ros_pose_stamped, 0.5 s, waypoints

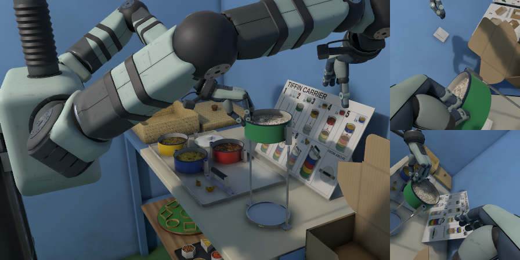R 598 -246 420, 6 16 -99, 31 94 17, 81, tips 13 -10 103, 18 89 104, 3 90 105, -11 90 102. L 514 -12 298, 37 -14 -92, -82 42 -40, 0, tips 15 -32 104, 18 -44 106, 6 -41 104, -10 -42 101. Base. Camera 82 -872 654, 30 88 -36, 94 -34 -6
right_pose: {position: {x: 0.5979, y: -0.2464, z: 0.4204}, orientation: {x: 0.160, y: 0.984, z: 0.082, w: 0.016}}
right_gripper: {position: 0.0806}
right_thumb: {thumb_x: 0.0125, thumb_y: -0.0103, thumb_z: 0.1033}
right_index: {index_x: 0.0177, index_y: 0.0890, index_z: 0.1043}
right_middle: {middle_x: 0.0033, middle_y: 0.0896, middle_z: 0.1053}
right_ring: {ring_x: -0.0105, ring_y: 0.0899, ring_z: 0.1022}
left_pose: {position: {x: 0.5136, y: -0.0119, z: 0.2979}, orientation: {x: -0.516, y: 0.832, z: -0.161, w: 0.125}}
left_gripper: {position: 0.0000}
left_thumb: {thumb_x: 0.0147, thumb_y: -0.0323, thumb_z: 0.1038}
left_index: {index_x: 0.0177, index_y: -0.0435, index_z: 0.1058}
left_middle: {middle_x: 0.0060, middle_y: -0.0413, middle_z: 0.1042}
left_ring: {ring_x: -0.0104, ring_y: -0.0418, ring_z: 0.1013}
base: {forward: 0.0000, left: 0.0000, turn_left: 0.000}

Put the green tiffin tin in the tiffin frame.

right_pose: {position: {x: 0.5977, y: -0.2461, z: 0.4205}, orientation: {x: 0.160, y: 0.984, z: 0.081, w: 0.016}}
left_pose: {position: {x: 0.5131, y: -0.0118, z: 0.2864}, orientation: {x: -0.514, y: 0.834, z: -0.162, w: 0.120}}
left_thumb: {thumb_x: 0.0180, thumb_y: -0.0714, thumb_z: 0.0777}
left_index: {index_x: 0.0148, index_y: -0.0174, index_z: 0.0908}
left_middle: {middle_x: 0.0039, middle_y: -0.0315, middle_z: 0.0984}
left_ring: {ring_x: -0.0096, ring_y: -0.0372, ring_z: 0.0988}
